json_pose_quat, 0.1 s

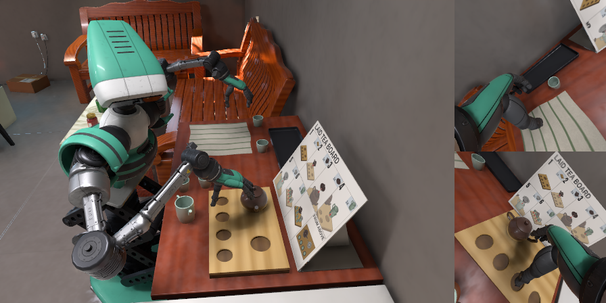R 479 -120 126, 0 1 -100, 81 59 0, 96, tips 15 -12 123, 21 106 124, 4 106 125, -13 107 122, -28 104 102. L 400 390 209, -1 0 -100, -97 -23 0, 74, tips 15 -2 124, 21 -91 125, 3 -91 125, -12 -92 122, -27 -91 108. Base. Camera 672 -860 803, -21 81 -55, 97 23 -4
{"right": {"position": [0.479, -0.120, 0.126], "rotation": [0.004, -0.455, -0.891, -0.004], "gripper": 0.096, "thumb": [0.015, -0.012, 0.123], "index": [0.021, 0.106, 0.124], "middle": [0.004, 0.106, 0.125], "ring": [-0.013, 0.107, 0.122], "little": [-0.028, 0.104, 0.102]}, "left": {"position": [0.400, 0.390, 0.209], "rotation": [0.000, 0.784, -0.621, -0.003], "gripper": 0.074, "thumb": [0.015, -0.002, 0.124], "index": [0.021, -0.091, 0.125], "middle": [0.003, -0.091, 0.125], "ring": [-0.012, -0.092, 0.122], "little": [-0.027, -0.091, 0.108]}, "base": [0.000, 0.000, 0.000]}

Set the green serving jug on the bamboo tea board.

{"right": {"position": [0.475, -0.120, 0.128], "rotation": [0.001, -0.455, -0.891, -0.006]}, "left": {"position": [0.396, 0.390, 0.212], "rotation": [-0.002, 0.784, -0.621, -0.001], "middle": [0.004, -0.091, 0.125], "little": [-0.028, -0.094, 0.107]}, "base": [-0.034, 0.001, -0.001]}
